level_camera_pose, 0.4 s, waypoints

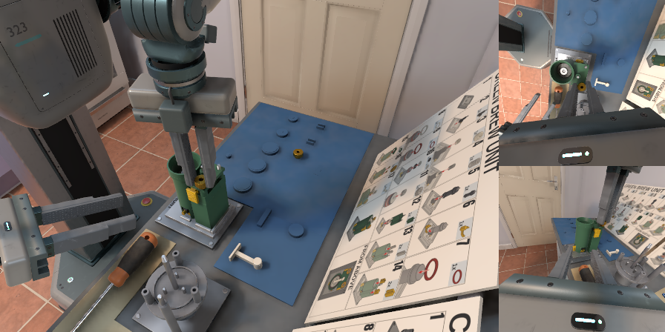R -229 439 353, 76 34 55, 59 0 -81, 46. L -94 389 379, 0 100 0, 98 0 -18, 21. Camera 538, -3 70 72, 100 4 0
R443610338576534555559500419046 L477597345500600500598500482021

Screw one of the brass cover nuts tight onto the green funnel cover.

R443610338576534555558500419046 L476597345500600500537500407011
